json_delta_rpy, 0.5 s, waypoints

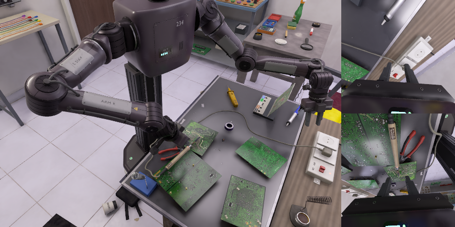R 347 -108 137, -9 55 -83, -99 -17 0, 40. L 627 439 120, 31 -8 -95, 62 77 14, 36. Base. Camera 769 -498 847, -57 44 -70, 61 79 0

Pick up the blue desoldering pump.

{"right": {"position": {"x": -0.1, "y": 0.0, "z": 0.0}}, "left": {"position": {"x": -70.5, "y": 63.1, "z": 31.1}, "rotation": {"roll": 4.4, "pitch": 17.0, "yaw": -27.7}}, "base": {"forward": 0.0, "left": -0.1, "turn_left": 0.0}}
